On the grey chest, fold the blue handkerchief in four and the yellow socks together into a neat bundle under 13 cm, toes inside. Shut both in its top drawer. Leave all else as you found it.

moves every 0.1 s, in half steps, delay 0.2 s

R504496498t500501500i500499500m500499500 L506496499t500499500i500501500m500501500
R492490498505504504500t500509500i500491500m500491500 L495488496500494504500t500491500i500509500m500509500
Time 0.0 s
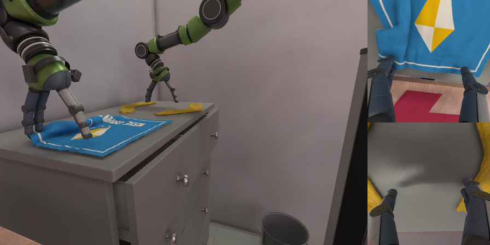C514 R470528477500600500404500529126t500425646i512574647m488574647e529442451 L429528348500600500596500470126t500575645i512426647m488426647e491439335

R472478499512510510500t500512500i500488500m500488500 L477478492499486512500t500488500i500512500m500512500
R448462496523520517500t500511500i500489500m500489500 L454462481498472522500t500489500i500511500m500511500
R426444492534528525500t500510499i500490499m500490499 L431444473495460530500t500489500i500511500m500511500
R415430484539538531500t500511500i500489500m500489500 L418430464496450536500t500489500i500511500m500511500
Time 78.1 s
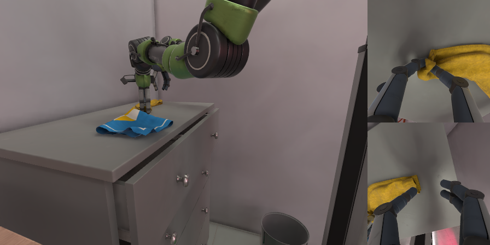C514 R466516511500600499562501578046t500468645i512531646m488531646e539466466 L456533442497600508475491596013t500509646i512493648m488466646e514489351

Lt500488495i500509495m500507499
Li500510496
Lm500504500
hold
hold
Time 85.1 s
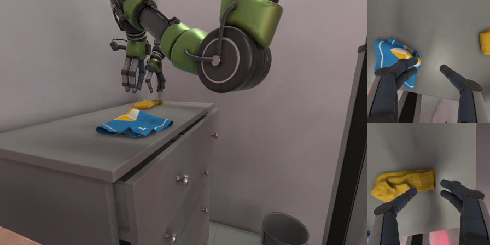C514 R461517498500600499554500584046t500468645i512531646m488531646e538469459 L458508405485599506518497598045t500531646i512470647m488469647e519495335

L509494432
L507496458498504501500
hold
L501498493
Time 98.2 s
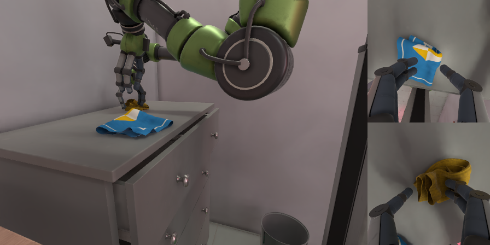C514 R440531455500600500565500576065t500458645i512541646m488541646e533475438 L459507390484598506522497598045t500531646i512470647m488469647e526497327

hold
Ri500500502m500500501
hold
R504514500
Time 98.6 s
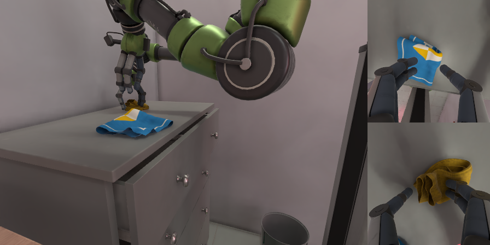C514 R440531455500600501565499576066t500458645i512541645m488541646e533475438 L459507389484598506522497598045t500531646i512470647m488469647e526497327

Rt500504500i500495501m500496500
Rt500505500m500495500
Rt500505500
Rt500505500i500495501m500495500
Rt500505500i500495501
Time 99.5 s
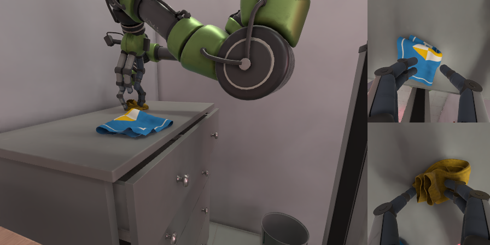C514 R440531455501600502565498576054t500467645i512539646m488538646e532475438 L459507389484598506522497598045t500531646i512470647m488469647e526497327

Rt500505500i500500501m500500501
Rt500505500
Rt500505500
Rt500505500
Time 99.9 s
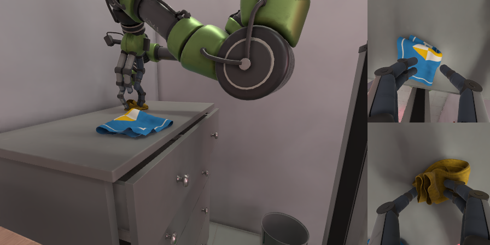C514 R440531455501600502565498576048t500473645i512538646m488537647e532475438 L459507389484598506522497598045t500531646i512470647m488469647e526497327

Rt500505500i500500501
Rt500505500
Rt500505500
Rt500505500
Rt500505500
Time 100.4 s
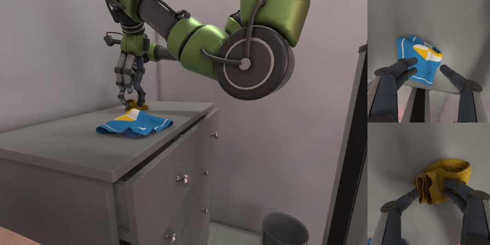C514 R440531455501600502565498576042t500479645i512539646m488538647e532475438 L459507389484598506522497598045t500531646i512470647m488469647e526497327

Rt500505500
Rt500505500
Rt500505500
Rt500505500
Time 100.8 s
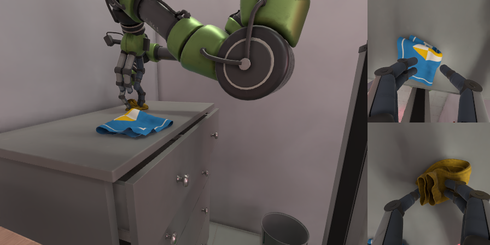C514 R440531455501600501565499576037t500485645i512539646m488538647e532475438 L459507389484598506522497598045t500531646i512470647m488469647e526497327

Rt500505500
Rt500505500
Rt500505500
Rt500505500
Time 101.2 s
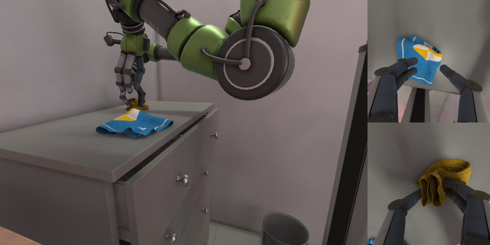C514 R440531455501600501565499576031t500491646i512539646m488538647e532475438 L459507389484598506522497598045t500531646i512470647m488469647e526497327

Rt500505500
Rt500503499i500497501m500497500
Rt500505497i500494501m500493500
Rt500508495i500491500m500491499
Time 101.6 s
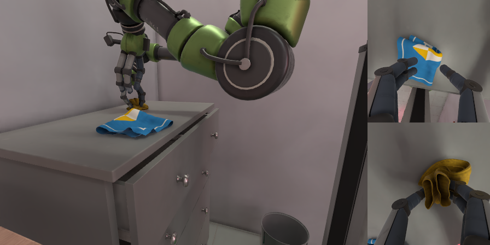C514 R440531455501600501565499576026t500496646i512539646m488539647e532475438 L459507389484598506522497598045t500531646i512470647m488469647e526497327

hold
Rt500504498
Rt500502499
Rt500502500i500496501m500494500
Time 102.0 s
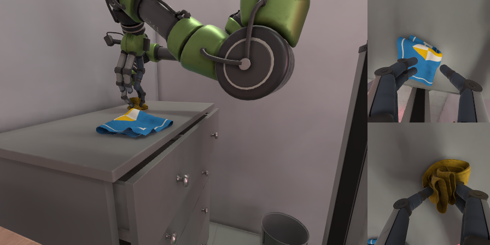C514 R440531455501600501565499576016t500502642i512534645m488535646e532475438 L459507389484598506522497598045t500531646i512470647m488469647e526497327

hold
Rm500494500
Rt500503499i500496500m500493500
Ri500495500
hold
Rt500503499
Rm500494500
hold
hold
Ri500495500
Rm500494500
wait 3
R504504495m500494500
R504492495
R504474495
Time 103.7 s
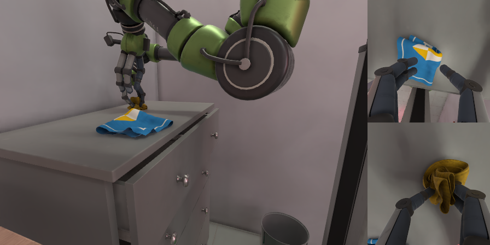C514 R440531455500600501565499576010t500504643i512531645m488532646e533475438 L459507389484598506522497598045t500531646i512470647m488469647e526497327

R505456497i500496500m500494499
R513440495500494504500
R527432490501490506500i500496500m500495499
R543428484505482509500
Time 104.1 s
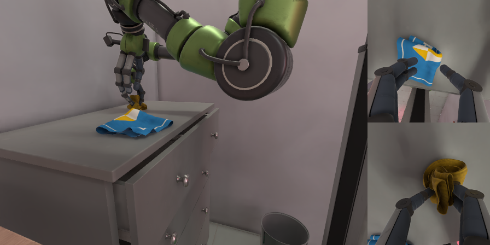C514 R441528455500600500565500576008t500505643i512529646m488529646e533476438 L459508390484598506522497598045t500531646i512470647m488469647e526497327

R557426479506476511500
R564424475507472512500
R567426476507472512500
R557438479506476511500
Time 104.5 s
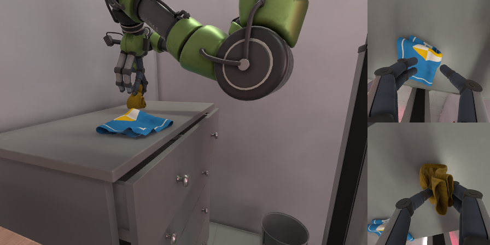C514 R446516452495600502558501581006t500504643i512528646m488527646e538480436 L459507389484598506522497598045t500531646i512470647m488469647e526497327

R545452483505480509500
R528470490
hold
hold
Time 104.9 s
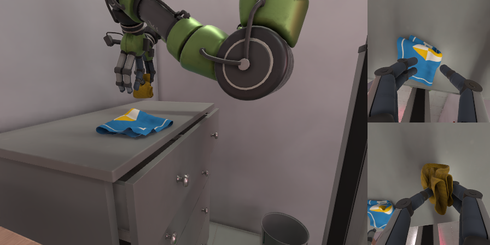C514 R456506449488599504545502589006t500504643i512528646m488527646e545484434 L459507390484598506522497598045t500531646i512470647m488469647e526497327

hold
hold
hold
B495498502
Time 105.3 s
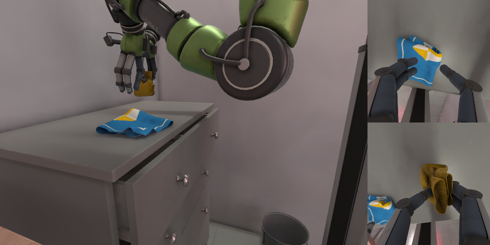C514 R457504449487599504543502590006t500504643i512528646m488527646e545485434 L459507390484598506522497598045t500531646i512470647m488469647e526497327

B484495506
B470491511
B459487516
B450484520
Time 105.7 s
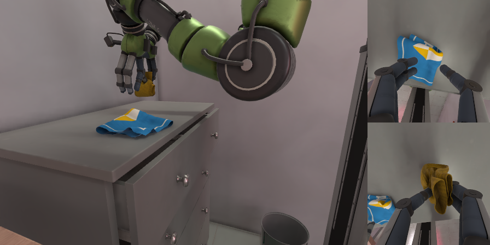C514 R458504447487599504543502590006t500504643i512528646m488527646e548485433 L460508388484599506521497598045t500531646i512470647m488469647e529497326

B444482522
B441481522
B443481522
B447482521
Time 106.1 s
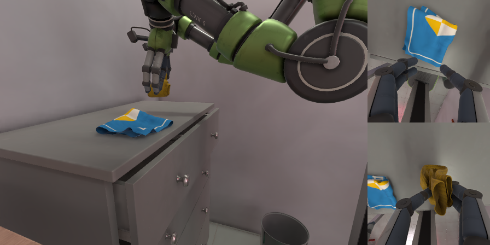C514 R476503435487599504537502593006t500504643i512528646m488527646e565485427 L482507377483598505516497599045t500531646i512470647m488469647e553497319

B454485518
B464488514
B476492510
B489497505
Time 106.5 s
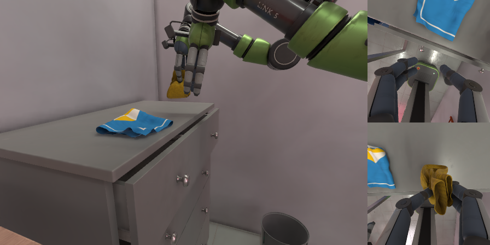C514 R496504425486599503532502595006t500504643i512528646m488527646e584485422 L505507367483598504510497600045t500531646i512470647m488469647e578497314

hold
hold
hold
hold
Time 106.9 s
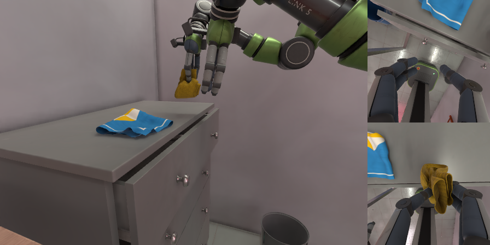C514 R502503422486599503530502595006t500504643i512528646m488527646e590485420 L512507364482598504508497600045t500531646i512470647m488469647e586497312

hold
hold
hold
hold
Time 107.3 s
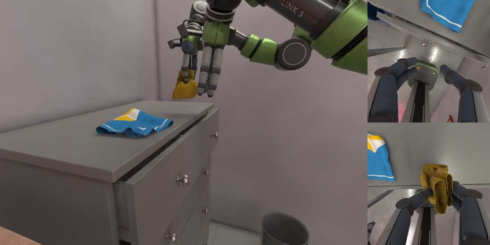C514 R500504422486599503530502595006t500504643i512528646m488527646e590485420 L511508364483598504508497600045t500531646i512470647m488469647e586497312

hold
hold
hold
hold
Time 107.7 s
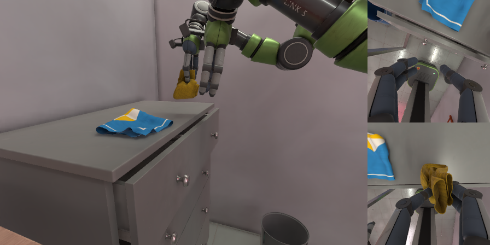C514 R500504422487599502530502595006t500504643i512528646m488527646e590485420 L511508364483598504508497600045t500531646i512470647m488469647e586497312

hold
hold
R507498514500502500500 L510516493502502508500
R514496531501504502500 L518536483502502517500
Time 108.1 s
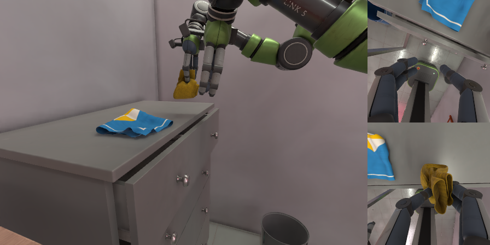C514 R501504422486599503530502595006t500504643i512528646m488527646e590485420 L511507364483598504508497600045t500531646i512470647m488469647e586497312

R526494554502508504500 L534564471503504528500
R536492572502510504500 L546584462504506537500
R539492583502512504500 L548598459505506543500
R540492588504512503500 L544606459505506547500
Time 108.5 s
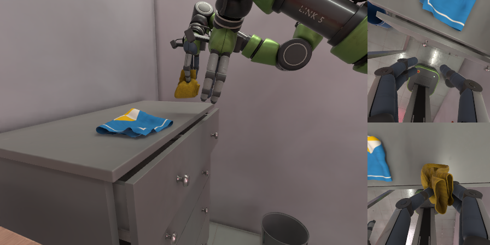C514 R502504426486599503532502595006t500504643i512528646m488527646e591485421 L513513362476597505509497600045t500531646i512470647m488469647e595498308

R537496582504510503500 L529612469505502547500
R532498578501510502500 L511618478503500548500
R529498573501508502500 L497620490502496546500
R527498567500508500500 L488618495501496545500
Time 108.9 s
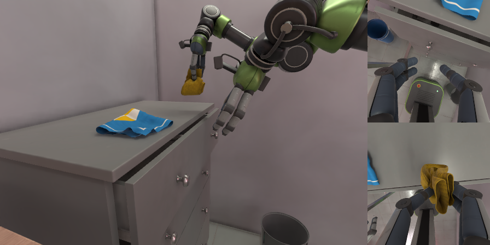C514 R508502441484599505538501592006t500504643i512528646m488527646e595487426 L519530356452587509513497599045t500531646i512470647m488469647e620495295

R523498556500506500500 L486600499502494538500
R518498543 L488578499502496529500
R513498525 L493546499501496520500
R508498511500502500500 L497522499
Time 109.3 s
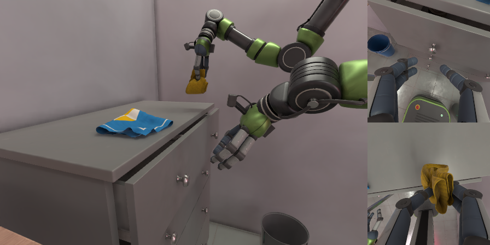C514 R513502452484599506542502591006t500504643i512528646m488527646e597487430 L517549355432573508512500599045t500531646i512470647m488469647e627493289

hold
hold
hold
hold
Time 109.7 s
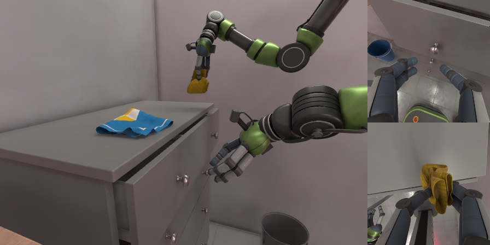C514 R514502456484599506543502590006t500504643i512528646m488527646e598487431 L516555355426567507510500600045t500531646i512470647m488469647e626493289

hold
R501498497
L501498502
hold
hold
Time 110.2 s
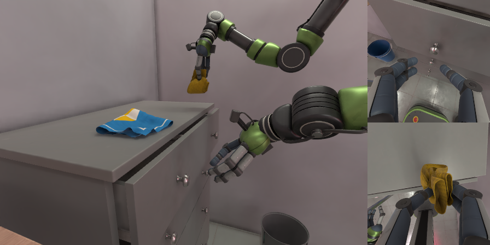C514 R514502456484599506544502590006t500504643i512528646m488527646e598487431 L516555355426567507510500600045t500531646i512470647m488469647e626493289

L502500499
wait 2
L481510508501502502500
L461524516501504506500
L440536523501506511500
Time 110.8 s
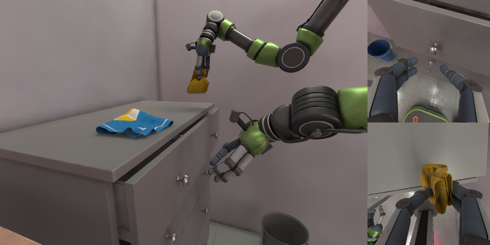C514 R514502456484599506544502590006t500504643i512528646m488527646e598487431 L516555355426567507510500600045t500531646i512470647m488469647e625493289

L430542526501506511500
L436540520502504508500
L448534514
L463526506
